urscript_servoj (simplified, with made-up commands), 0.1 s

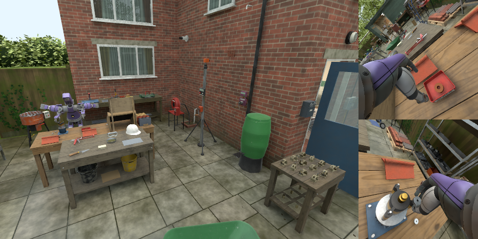R joints 156 41 -114 122 79 -96 121, 492 -176 978, 0 0 -100, 70 -71 0, 25, tips 14 27 124, 23 67 125, 6 67 125, -10 40 61. L joints 138 66 -87 127 69 -85 60, 495 231 1003, 3 9 -100, -100 -1 -3, 49, tips 15 -3 124, 15 -90 125, 6 -44 74, -10 -40 66. Torso joints 335. Base. Camera 4045 544 2097, -85 40 -34, 42 91 1
right: servoj([2.7258, 0.7070, -1.9917, 2.1231, 1.3780, -1.6674, 2.1089])
right: rq_move(188)
right: set_thumb([0.014, 0.027, 0.124])
right: set_index([0.023, 0.067, 0.125])
right: set_middle([0.006, 0.067, 0.125])
right: set_ring([-0.010, 0.040, 0.061])
left: servoj([2.4043, 1.1528, -1.5156, 2.2206, 1.2033, -1.4843, 1.0444])
left: rq_move(124)
left: set_thumb([0.015, -0.003, 0.124])
left: set_index([0.015, -0.090, 0.125])
left: set_middle([0.006, -0.044, 0.074])
left: set_ring([-0.010, -0.040, 0.066])
set_torso([0.335])
set_base([0.000, 0.000, 0.0000])

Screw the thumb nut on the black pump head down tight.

right: servoj([2.6620, 0.9174, -1.8956, 2.2336, 1.2236, -1.4669, 1.6127])
right: rq_move(208)
right: set_thumb([0.015, 0.032, 0.124])
right: set_index([0.023, 0.065, 0.125])
right: set_middle([0.006, 0.063, 0.126])
right: set_ring([-0.010, 0.041, 0.066])
left: servoj([2.4056, 1.1522, -1.5150, 2.2207, 1.2037, -1.4862, 1.0444])
left: set_index([0.015, -0.091, 0.125])
set_base([0.000, 0.000, 0.0001])
